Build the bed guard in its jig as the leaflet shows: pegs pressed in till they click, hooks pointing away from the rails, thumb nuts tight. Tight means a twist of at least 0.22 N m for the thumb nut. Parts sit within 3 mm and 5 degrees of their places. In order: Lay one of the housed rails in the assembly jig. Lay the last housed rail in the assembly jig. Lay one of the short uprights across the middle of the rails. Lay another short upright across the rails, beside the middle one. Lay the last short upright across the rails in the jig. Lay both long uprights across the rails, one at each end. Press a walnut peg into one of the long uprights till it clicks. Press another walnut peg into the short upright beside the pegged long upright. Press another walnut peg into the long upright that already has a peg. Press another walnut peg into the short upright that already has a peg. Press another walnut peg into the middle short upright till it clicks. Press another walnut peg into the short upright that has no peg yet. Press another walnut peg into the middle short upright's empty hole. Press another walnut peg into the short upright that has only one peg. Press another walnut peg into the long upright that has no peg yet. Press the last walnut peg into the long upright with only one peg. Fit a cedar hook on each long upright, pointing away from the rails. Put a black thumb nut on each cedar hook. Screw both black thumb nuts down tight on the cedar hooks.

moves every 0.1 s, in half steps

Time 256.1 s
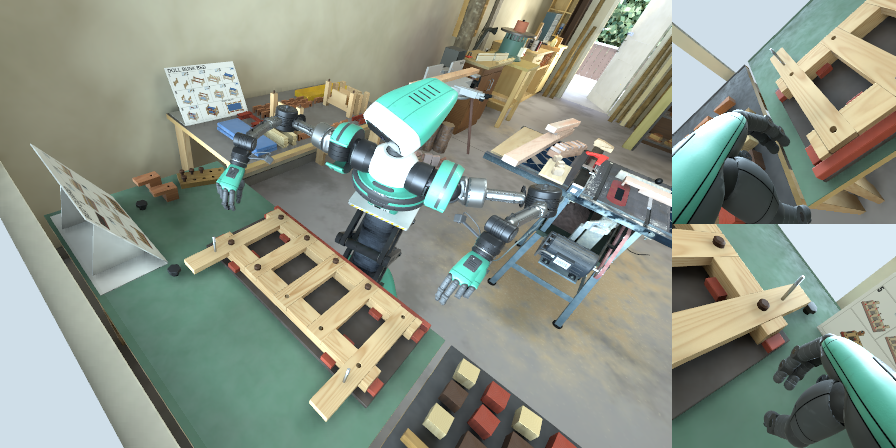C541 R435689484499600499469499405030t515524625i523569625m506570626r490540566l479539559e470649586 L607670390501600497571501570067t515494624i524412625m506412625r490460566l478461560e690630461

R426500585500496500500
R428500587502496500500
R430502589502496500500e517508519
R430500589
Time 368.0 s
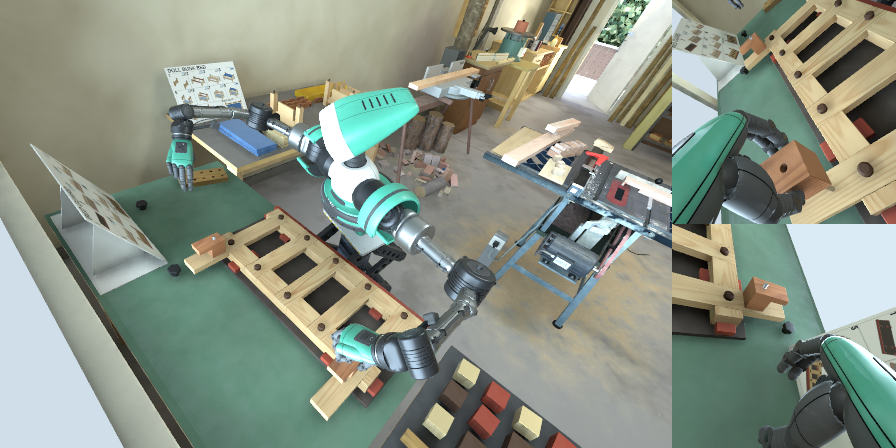C541 R400670481499600498520498402059t515509624i524584625m506584625r490540566l479539559e444643568 L536669336499600499573500431038t515478624i524425626m506425625r490457556l478458550e605643376

R474496543500514500500
R487498519
R496498508502502500500 Lt502475493m499513496
R500500500
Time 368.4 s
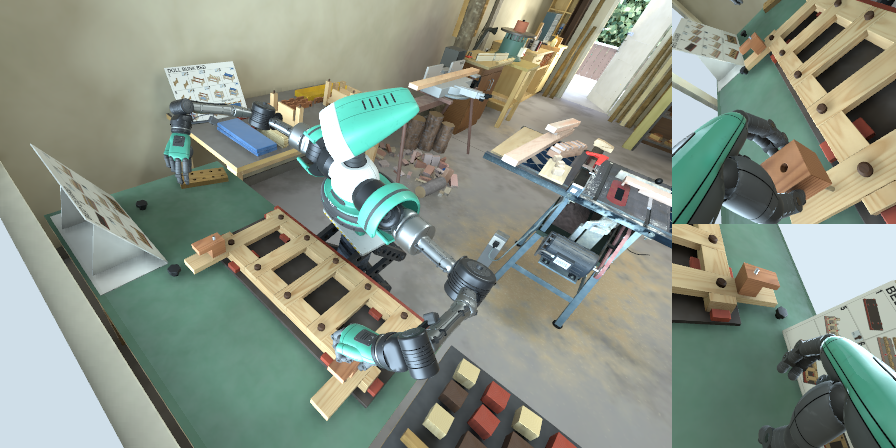C541 R396670489499600498511498401059t515509624i524584625m506584625r490540566l479539559e446644571 L536669336499600499573500431039t516478624i524425626m506425625r490457556l478458550e605643376

hold
L500500500
L504506500498502500500
L506514498496502498500t501476493m500512496
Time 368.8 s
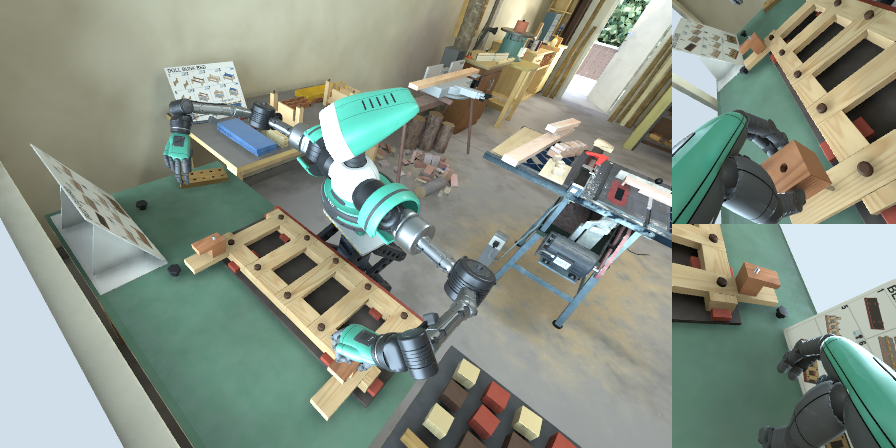C541 R396670489499600499511499401059t515509624i524584625m506584625r490540566l479539559e446644570 L536669336499600499573500431039t516478624i524425626m506425625r490457556l478458550e605642376

L506518498
L502516498
L500514500500502500500
L500512500
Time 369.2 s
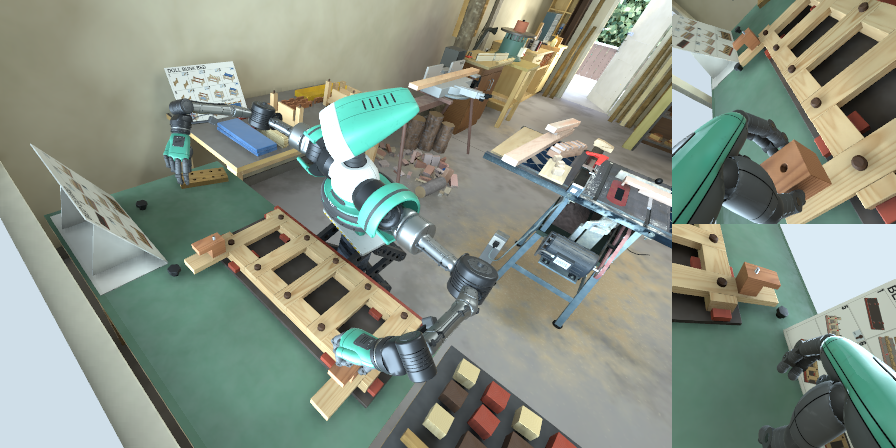C541 R396670489499600499511499401059t515509624i524584625m506584625r490540566l479539559e446644570 L537673336500600497572498430039t516478624i524425626m506425625r490457556l478458550e606641377

hold
hold
L500500502
hold
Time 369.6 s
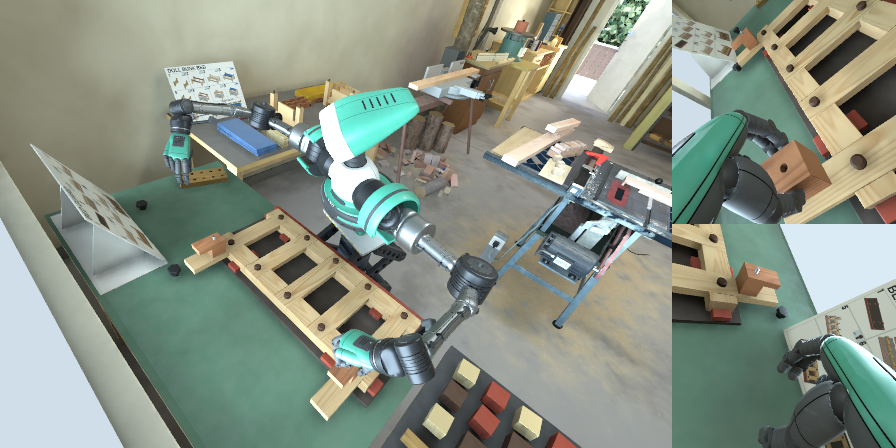C541 R396670489499600499511499401059t515509624i524584625m506584625r490540566l479539559e446644570 L537674336500600497571498430039t516478624i524425626m506425625r490457556l478458550e606641377

hold
L500512500
L500528500
L502544500
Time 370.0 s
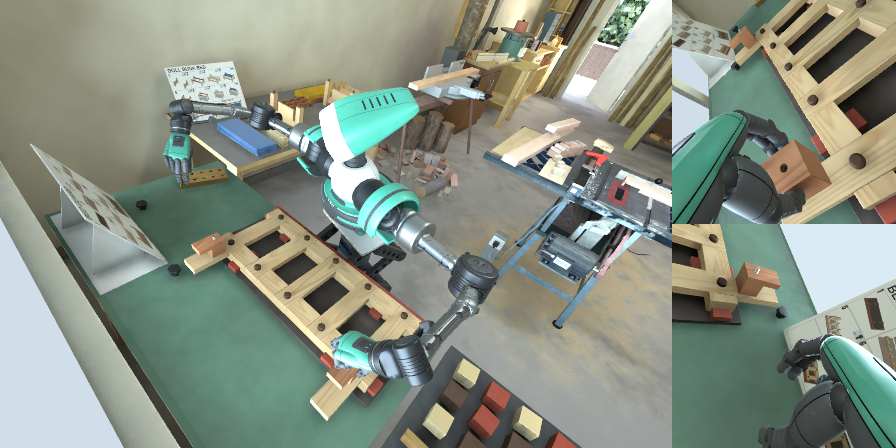C541 R396670489499600499511499401059t515509624i524584625m506584625r490540566l479539559e446644570 L536677336500600497571498430039t516478624i524425626m506425625r490457556l478458550e606640377

L502550502
L502548502
L500538502
L500526500
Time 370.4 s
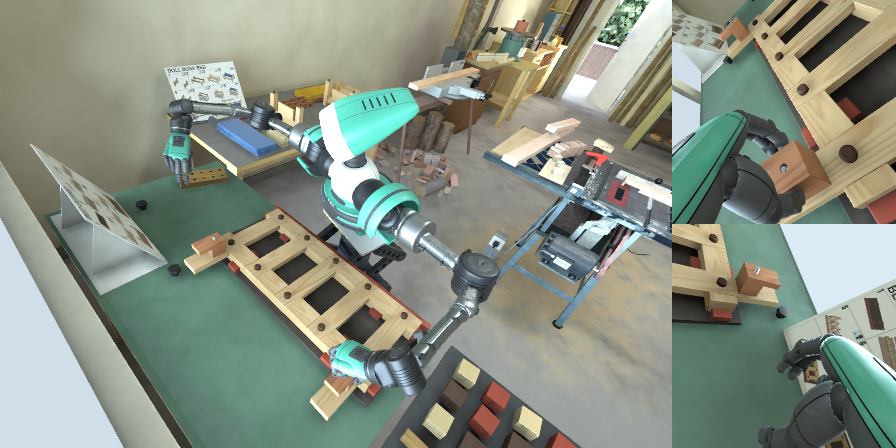C541 R396670489499600499511499401059t515509624i524584625m506584625r490540566l479539559e446644570 L537686336500600497571498430039t516479624i524425626m506425625r490457556l478458550e607639378

L500516500
hold
L500502502
hold
hold
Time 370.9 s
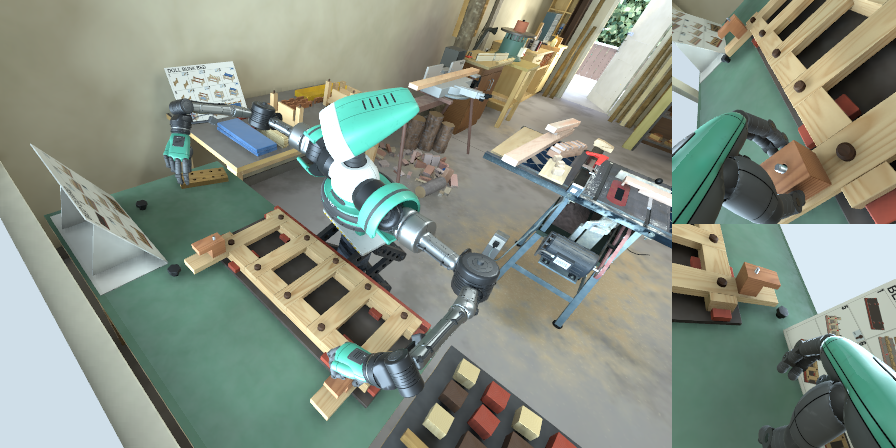C541 R396670489499600499511499401059t515509624i524584625m506584625r490540566l479539559e446644570 L537689336500600497571498430039t515479624i524425626m506426625r490457556l478458550e607639378

R486506499500506500500 Lt501481495i499509498m500509497
R470514499500512500500t500503500i500497500m500497500 Lt500493499i500503500m500503500
R446528496500520500500t500505500i500495500m500495500 L500500498t500501500i500499500m500499500
R426538495500528500500t500505500i500495500 Lt500501500i500498500
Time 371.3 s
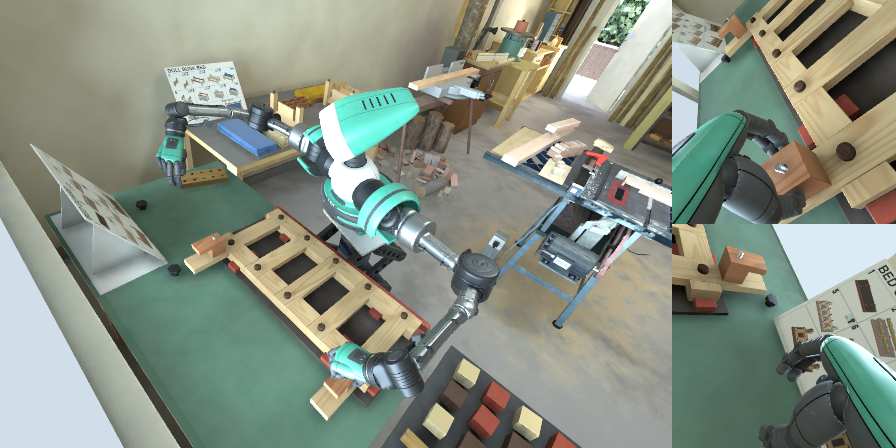C541 R390673488499600499503499400055t515512624i524581625m506581625r490540566l479539559e445644568 L537689336500600497571498430041t515480624i524425626m506425625r490457556l478458550e607640378

R412546494500534500500t500504500i500498500m500498500e481502467 Lt500501500i500498500m500498500
R406550496500538502500t501514498i499493499m500494499r500501498l500500498e480502463 L500498500t500502500i500498500m500498500
R404550496500538504500t500502500i500498500m500499500r500501500l500499500e478506457 L500490500t500507500i500495500m500494500r500501501l500501501
R406550496500538502500t500498500i500501500r500500501e480508451 L500478502t500510500i500493500m500491500r500501502l500501503
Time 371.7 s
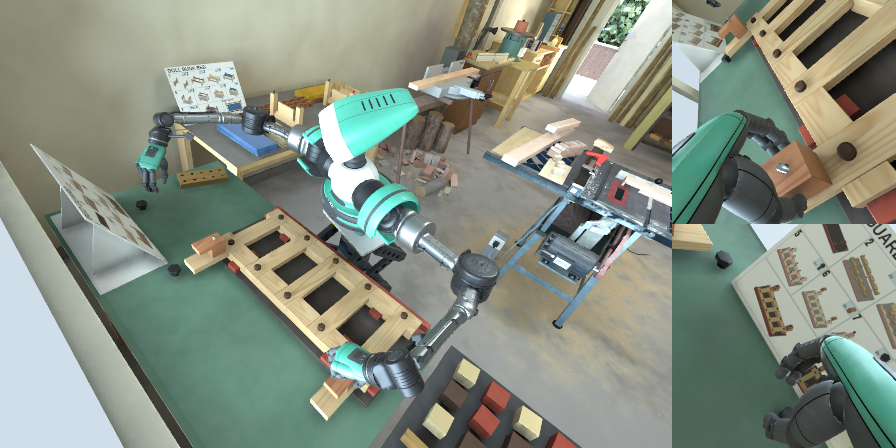C541 R369684487500600499475499403041t515520624i523576625m506577625r490541565l479539559e440645561 L537687336500600497571498430050t515485624i524420626m506420625r490457556l478459551e607640378

R408546496500536502500l500500501 L498460504t500507500m500494500r500502506l500502506
R416544497500534502500 L494446508500498500500m500498500r500501504l500500504
R434536497500526504500 L477442519500496500500r500501507l500500502
R454524498500518504500 L459448532500494500500r500501505l501500502
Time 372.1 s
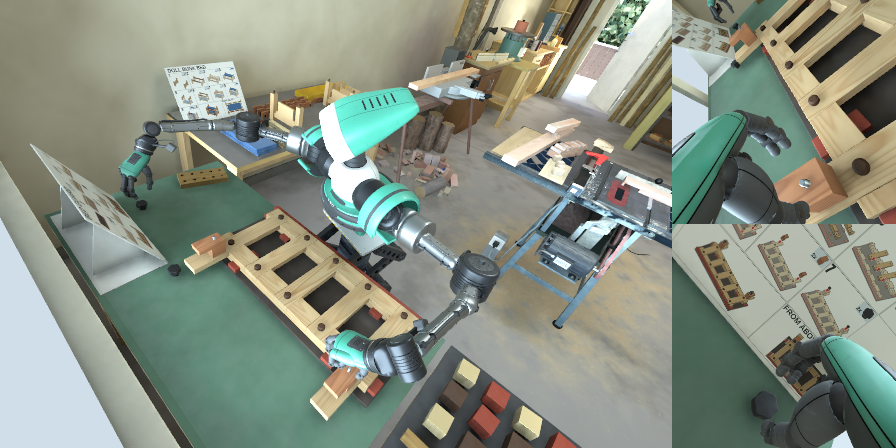C541 R355692486500600499457499410048t515515624i524578625m506578625r490540566l478539559e436648549 L535679338500600497572498431059t515490624i524416626m506416625r490459562l478460555e607640378

R476510499 L438462549502490500500r500501503
L423476561502488502500r500500502l500500502
R500498500 L417484567500488502500r500500501l500500502
L417486567500488502500
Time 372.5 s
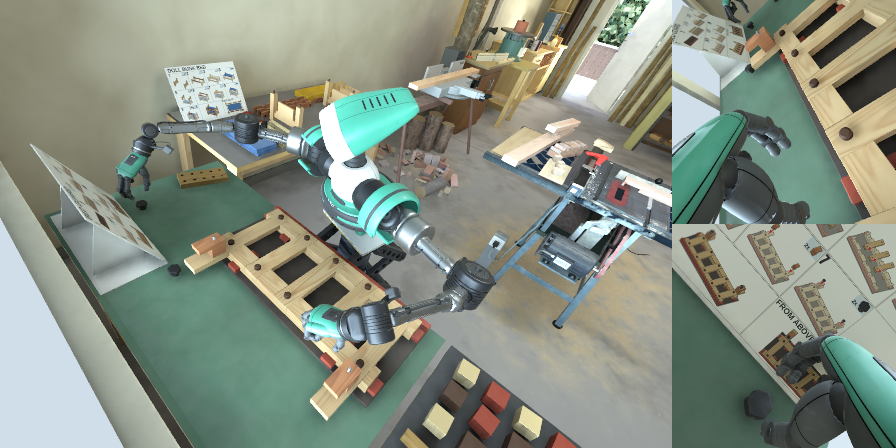C541 R352693486498600499454498411048t515515624i524578625m506578625r490540566l478539559e436648546 L518672351500600497578498437060t515490624i524416626m506416625r490460566l478460558e604644375

L419486565502488502500
L423486559502490502500l500501501
L440490546500492502500
L461492530
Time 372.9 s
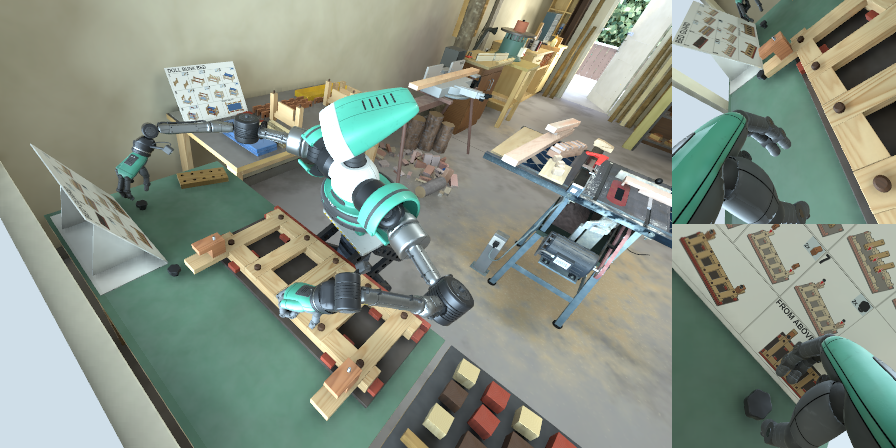C541 R352693486498600499454498411048t515515624i524578625m506578625r490540566l478539559e436648546 L504670361499600497582499443060t515490624i524416626m506416625r490460566l478461559e594655371

L481496515l501500500
L496498506502498500500
hold
hold
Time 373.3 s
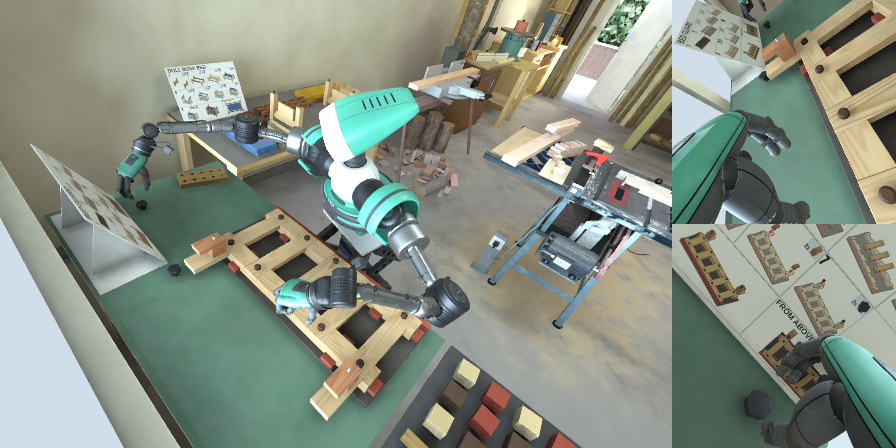C541 R352693486498600499454498411048t515515624i524578625m506578625r490540566l478539559e436648546 L503670362499600498583500444060t515490624i524416626m506416625r490460566l479461559e592657370

L500500500
hold
L500500500
L500500498
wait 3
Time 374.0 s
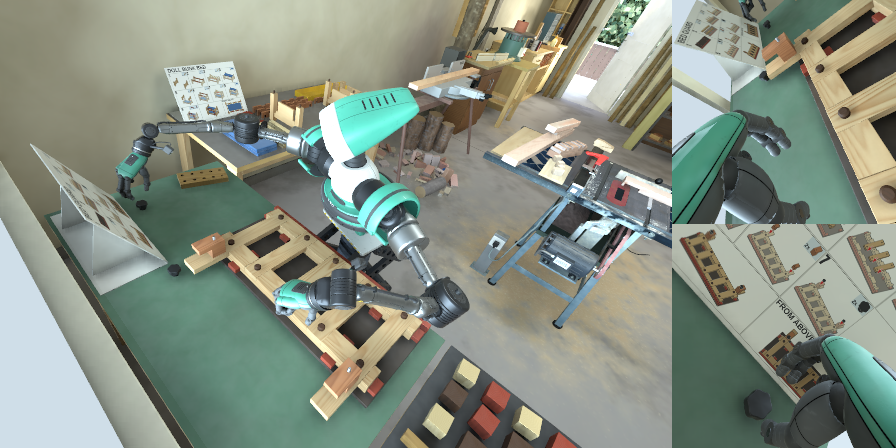C541 R352693486498600499454498411048t515515624i524578625m506578625r490540566l478539559e436648546 L502670362499600498583500444060t515490624i524416626m506416625r490460566l479461559e592657370

R500516500
R498532500
R498546500
R498548500
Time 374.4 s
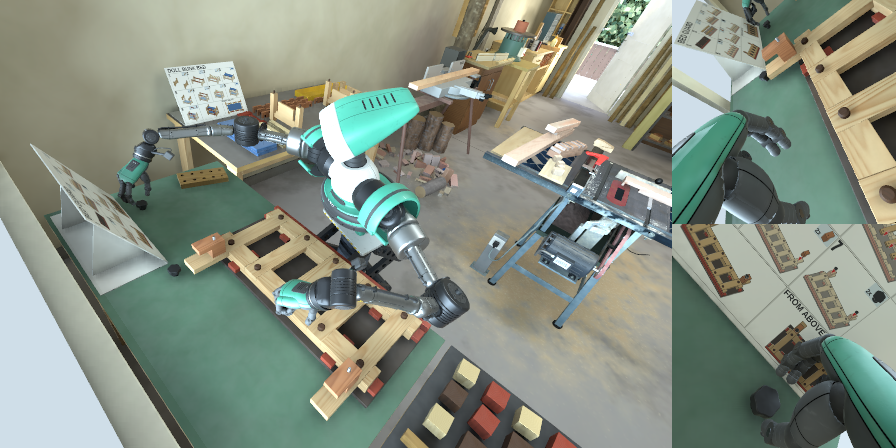C541 R351698486498600499454498411048t515515624i524578625m506578625r490540566l478539559e436651546 L502670362499600498583500444060t515490624i524416626m506416625r490460566l479461559e592657370

R500540500
R500528500500502500500
hold
hold
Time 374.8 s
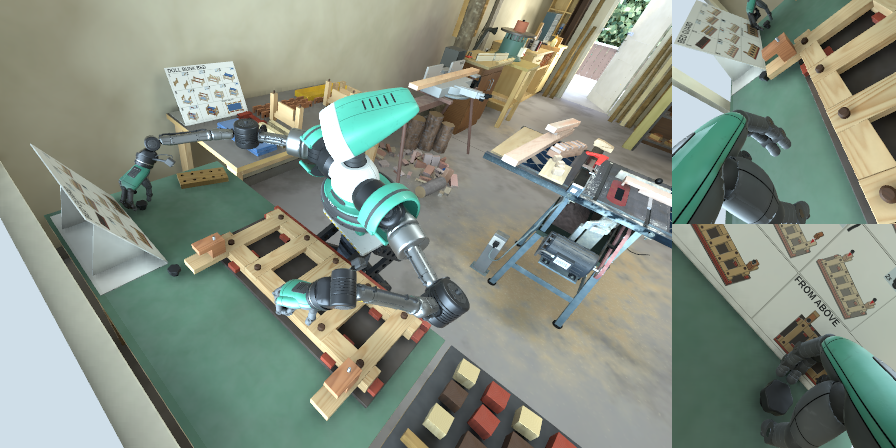C541 R351705486499600499453499412048t515515624i524578625m506578625r490540566l478539559e436653545 L502670362499600498583500444060t515490624i524416626m506416625r490460566l479461559e592657370

hold
Rt500506500i500495500m500495500
R500500500t500512500i500489500m500489500
Rt500512500i500488500m500488500
Rt500504500i500495500m500496500
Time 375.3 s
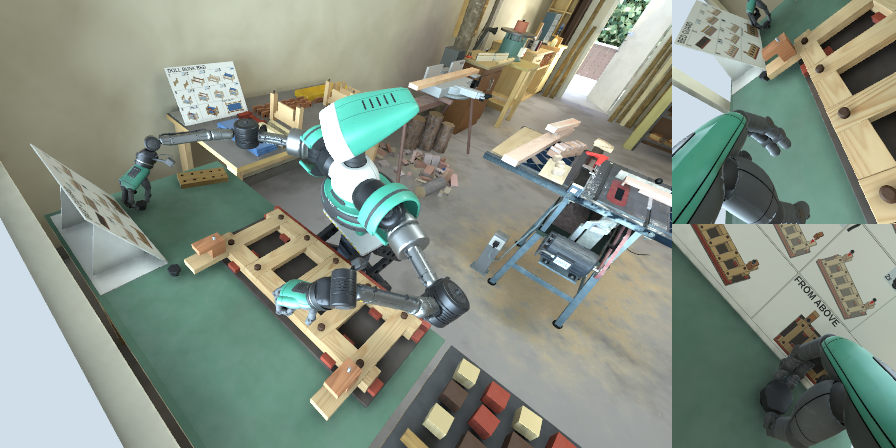C541 R351705486498600499453498412032t515523625i524571626m506569625r490540566l478539559e436653545 L502670362499600498583500444060t515490624i524416626m506416625r490460566l479461559e592657370

Rt501510498i499496499m500498499r500500498
Rt503526492i498490497m500491496r500500497l501500497
Rt504539484i498482494m500484493
Ri498481494r500500497
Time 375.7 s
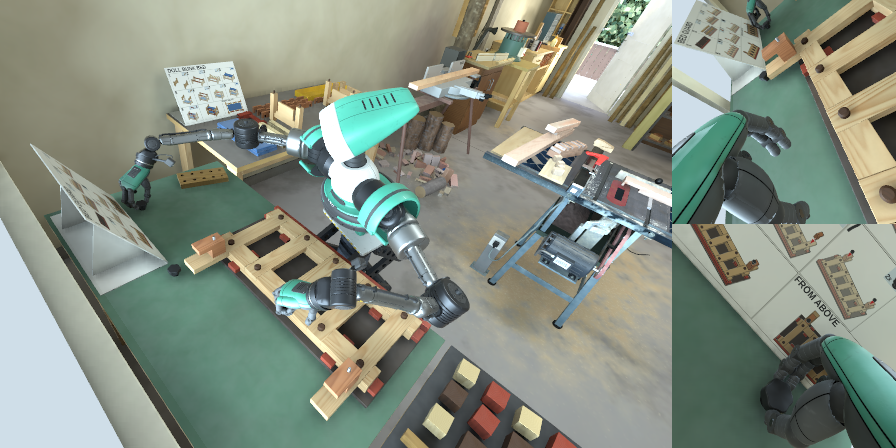C541 R351705486498600499453498412029t515526624i524571625m506569625r490540564l479539558e436653545 L502670362499600498583500444060t515490624i524416626m506416625r490460566l479461559e592657370

Rt504538484i497477493m499481492r500500497l501500498
Rt504537484r500500497l500500498
Rr500500497l500500498
Rr500500497l500500498
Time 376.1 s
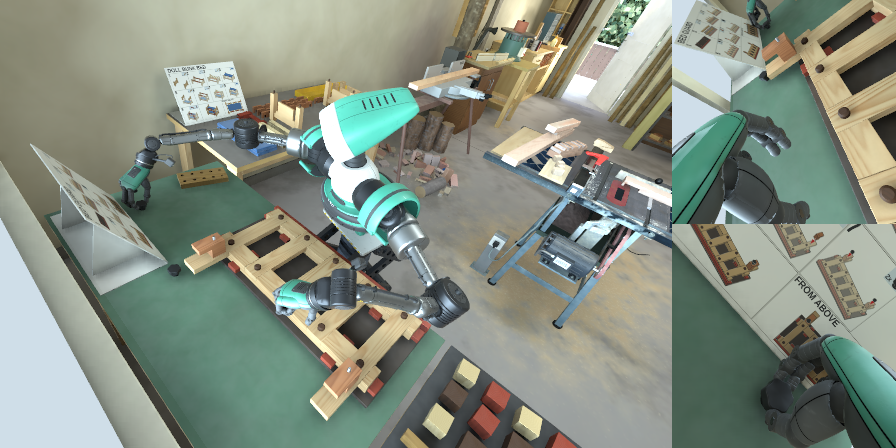C541 R351705486498600499453498412028t515526624i523570625m505568625r490540561l479539555e436653545 L502670362499600498583500444060t515490624i524416626m506416625r490460566l479461559e592657370

hold
Ri498478493m500482493r500501497l500501498
hold
R502494502t504536485i498479493m500483493 L494502504
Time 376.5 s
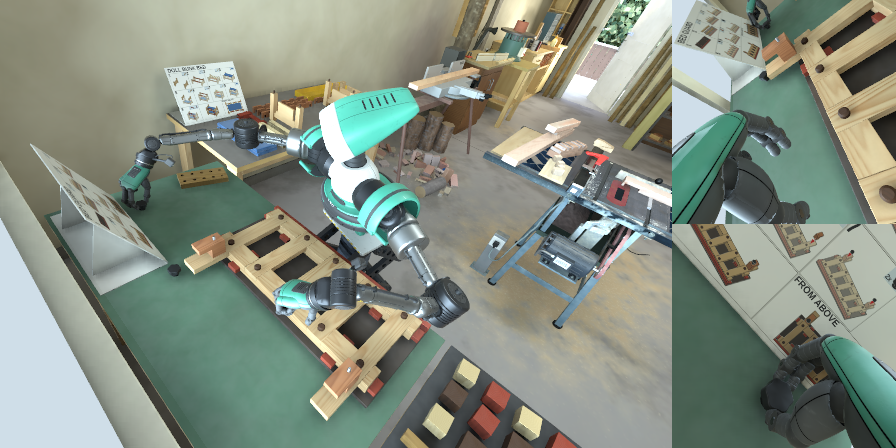C541 R351705486498600499453498412028t515526624i524570625m505568625r490541557l479540552e436653545 L502670362499600498583500444060t515490624i524416626m506416625r490460566l479461559e592657370

R502486502500498500500t504535485r499501499l500501499 L482504511
R510468504500494500500 L459510524t500495500i500504500m500505500
R524450509500488500500t504534486i497480494r499501499l500501499e503474526 L434516537498498500500
R541434518500480500500m500484493r500502499 L416520547t500495500i500505500
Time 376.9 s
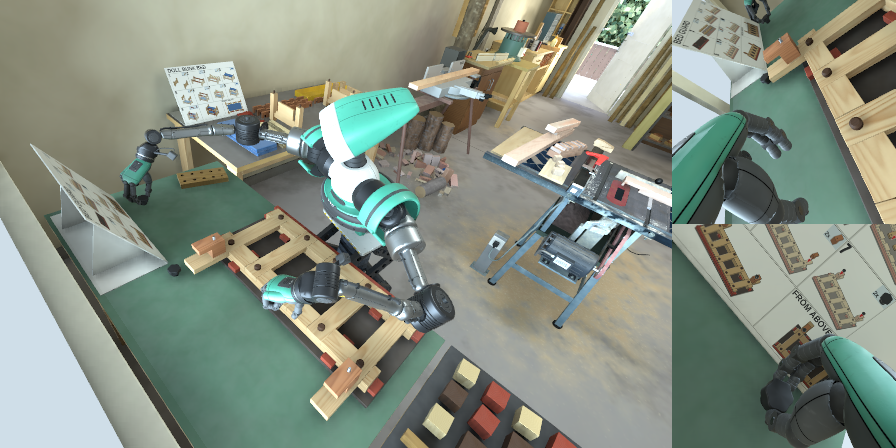C541 R353699487498600499457498410028t515526624i524570625m505568625r490542556l478541551e436651548 L495672366499600498583500444053t515487624i524419626m506420625r490460566l479461559e584662368

R559426526500472498500 L406520552500496502500t500496500i500502500
R571422531500468498500m501484494 L404522554500496502500t500488498i499506499m500506498r500500498l500500498
R575420531500466498500 L404524554t500498500i500502500m500502500r499500500l500500501
R575420531500464498500 L404524554500496502500t500503500i500500499m500499500r500500501l500500501
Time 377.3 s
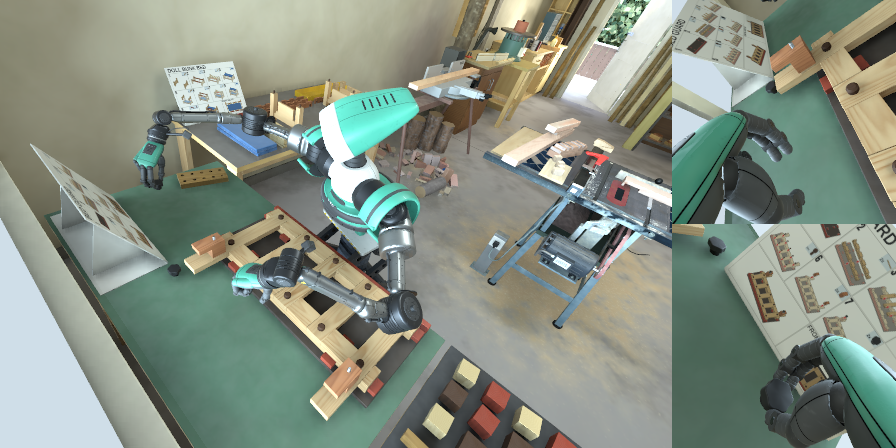C541 R367684493498600499476499403028t515526624i524570625m506569625r490543556l478542551e440646561 L475677377499600498584500446040t515479624i523424625m506424624r490460565l479461558e566669368

R575422531500464498500 L402524554500496502500i500498500m500497501r500500501
R575424531500466498500 L402524554
R571426531500466498500t504533487 L402522554498496502500t500501500
R559438526500472498500e515484523 L402522554e419500525
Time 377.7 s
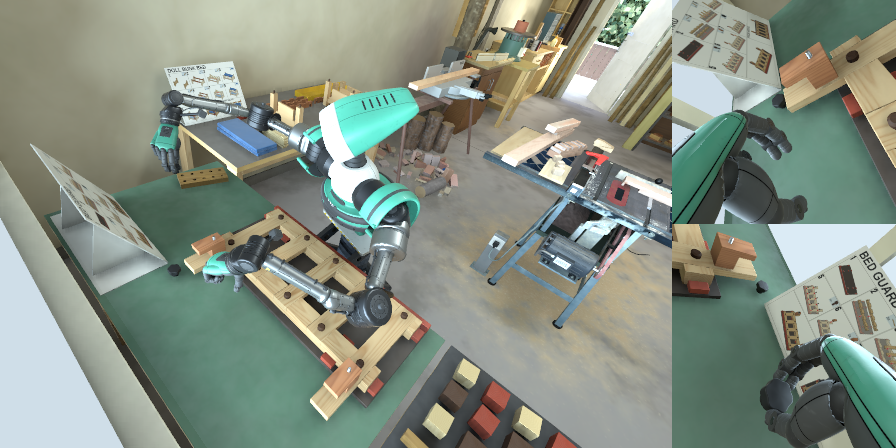C541 R382669499498600499500499400028t515526624i524570625m507569625r490543556l478542551e445644569 L455682387499600498585500448048t515485624i523422625m506422625r490460566l479461560e548672372

R543454518500480498500 L404524554500496502500
R526472511500488498500 L404526552
R512488504 L402524552500496502500
R504498502500498498500 L400524554500496502500
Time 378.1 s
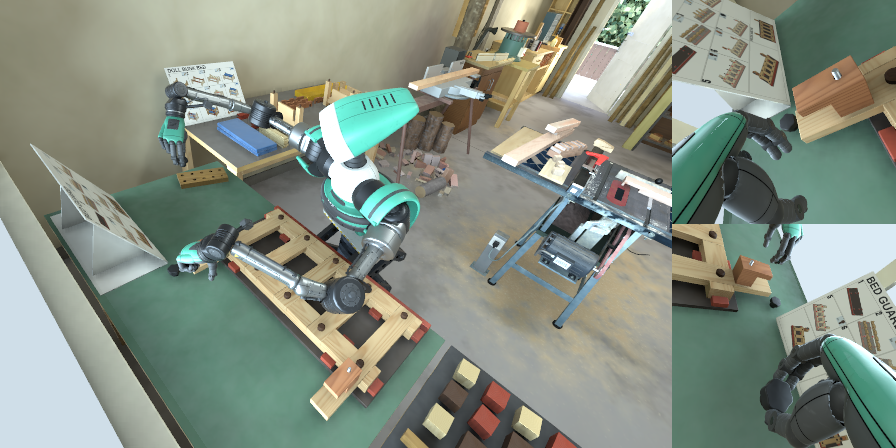C541 R388662502499600499510499401028t515526624i524570625m507569625r490543556l478542551e446642571 L432687400499600498587500450048t515485624i523422625m506422625r490460566l479461560e531672379

R500500500 L402524554500496502500
L406524552500496502500
L410522548
L422520541498496502500
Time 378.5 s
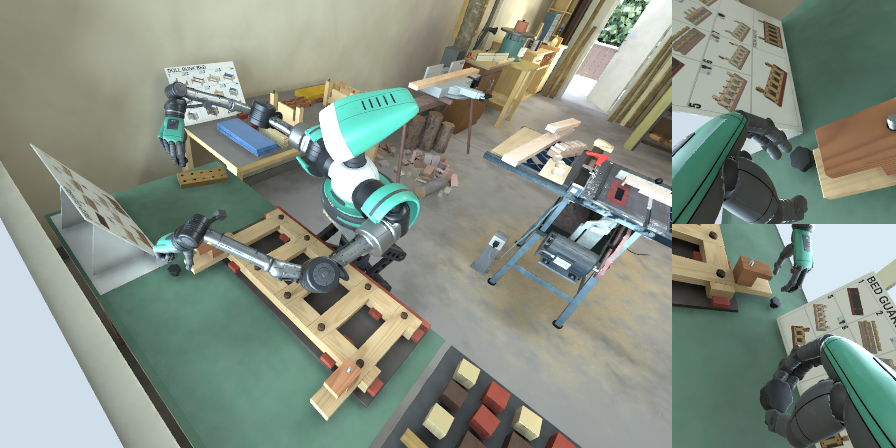C541 R388662502499600499510499401028t515526624i524570625m507569625r490543556l478542551e446642571 L413692410500600498588500452048t515485624i523422625m506422625r490460566l479461560e514668391

L445514530
L467508517
hold
hold
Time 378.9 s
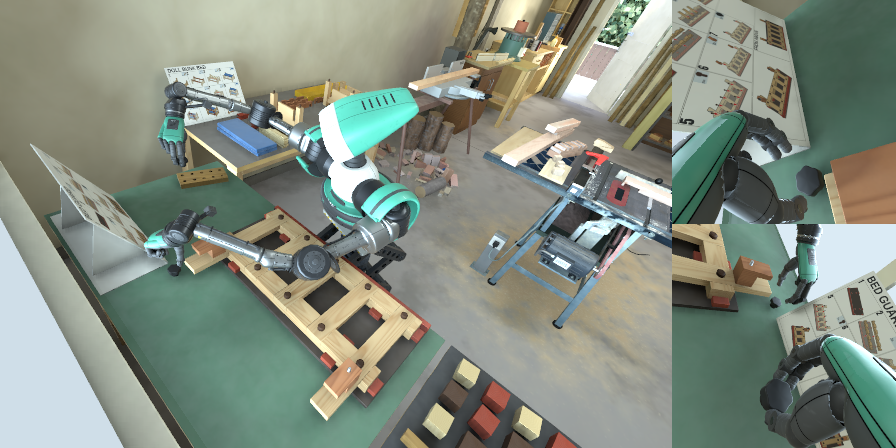C541 R388662502499600499510499401028t515526624i524570625m507569625r490543556l478542551e446642571 L407694413499600497588499453048t515485624i523422625m506422625r490460566l479461560e508666398

hold
hold
L500516500
L500532500
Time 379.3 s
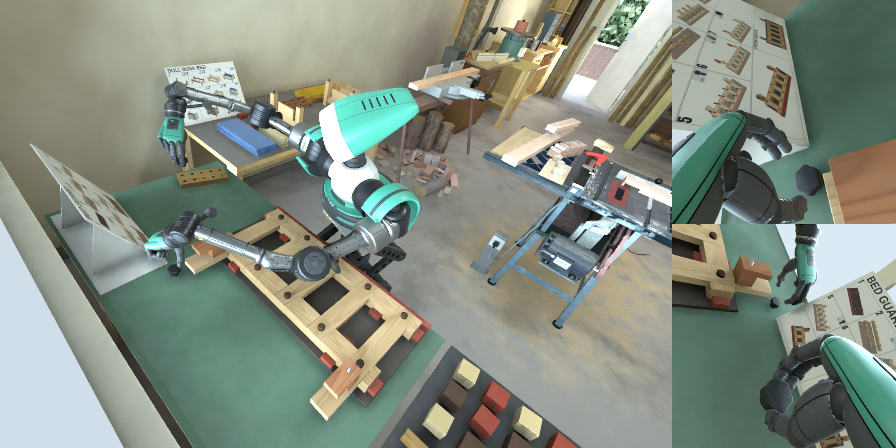C541 R388662502499600499510499401028t515526624i524570625m507569625r490543556l478542551e446642571 L407695413499600497588500453048t515485624i523422625m506422625r490460566l479461560e508666398

L500546500
L500548500
L500542500
L500528500
